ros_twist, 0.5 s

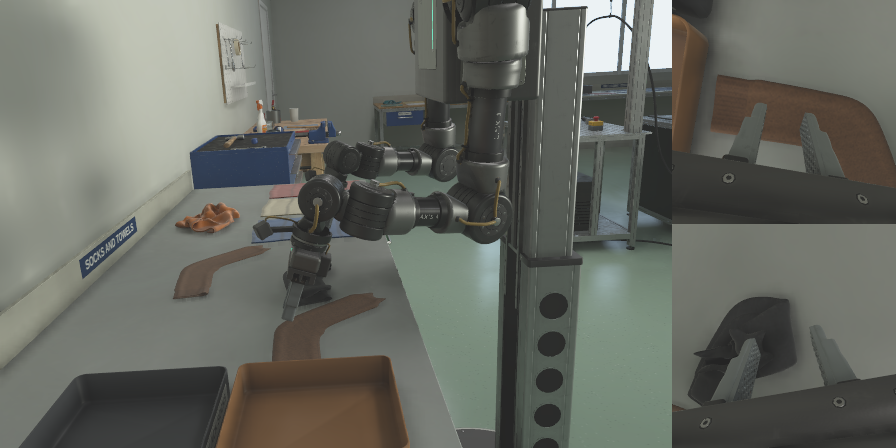R 391 -169 906, 35 4 -94, -48 -85 -21, 50. L 431 304 915, 34 1 -94, 3 -100 0, 35. Base. Camera 338 1214 1321, 0 -96 -27, -100 1 -5

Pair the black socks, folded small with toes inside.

right_twist: {linear: {x: -0.009, y: -0.005, z: -0.002}, angular: {x: 0.01, y: 0.03, z: -0.03}}
right_gripper: {position: 0.050}
left_twist: {linear: {x: 0.000, y: 0.000, z: 0.000}, angular: {x: 0.00, y: 0.00, z: 0.00}}
left_gripper: {position: 0.035}
cmd_vel: {linear: {x: 0.000, y: 0.000}, angular: {z: 0.000}}
